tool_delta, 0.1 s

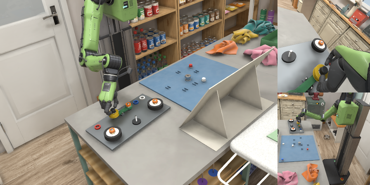R -201 705 960, 0 100 1, -35 0 -94, 19, tips 17 23 107, 17 70 107, 7 44 68, -10 40 61. Base. Camera 760, -6 54 84, 99 12 0

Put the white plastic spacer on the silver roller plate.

R500500499500500500499t500501499i500501500m500499505r500500505 B500500500
